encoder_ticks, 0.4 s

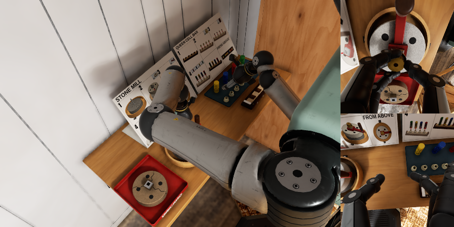R joints -5 -11 10 128 21 -84 55, 520 -296 223, 61 -2 -79, -2 -100 1, 48, tips 0 -34 145, 23 96 135, 0 32 147, -23 102 129. L joints 81 4 -102 66 -74 -4 153, 561 -6 149, 0 0 -100, -100 -1 0, 26, tips 0 21 144, 23 -1 144, 0 -24 147, -23 1 146. Torso joints 905. Base. Camera 72 479 1038, 50 -44 -74, -75 -65 -13
1996,1926,2162,3507,2290,1091,2671,48,0,-34,145,23,96,135,0,32,147,-23,102,129,2965,2088,889,2796,1200,2007,3794,26,0,21,144,23,-1,144,0,-24,147,-23,1,146,905,0,0,2048

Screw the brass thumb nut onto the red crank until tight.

1996,1926,2162,3507,2290,1092,2671,49,0,-34,145,23,100,131,0,32,146,-23,103,130,2951,2085,883,2787,1212,2000,3787,11,0,11,141,23,-1,144,0,-9,142,-23,1,146,905,0,0,2048
